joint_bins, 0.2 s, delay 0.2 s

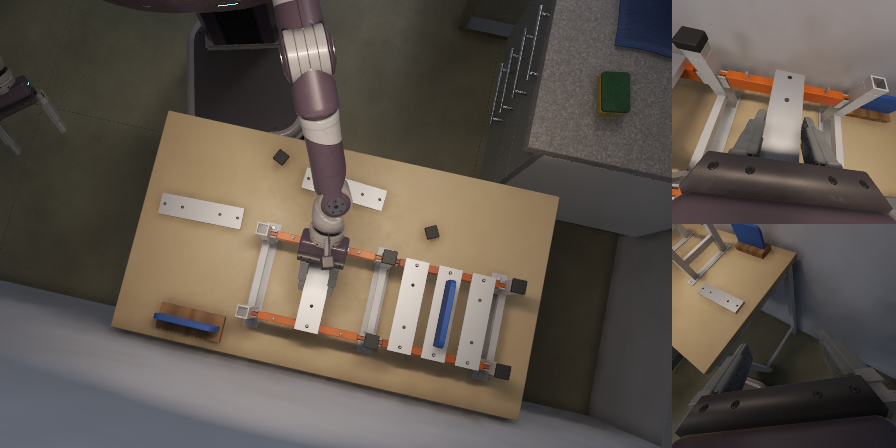R joints 51 33 22 119 99 44 8, 393 -353 167, 64 30 -70, 42 -91 0, 94. L joints 9 59 18 57 90 18 74, 731 230 162, 72 -19 -67, -25 -97 1, 49. Torso joints 773. Base. Camera 781 271 1522, -13 0 -99, 4 100 0

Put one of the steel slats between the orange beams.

128 128 128 128 128 128 128 255 128 131 128 126 129 128 127 106 128 128 128 128
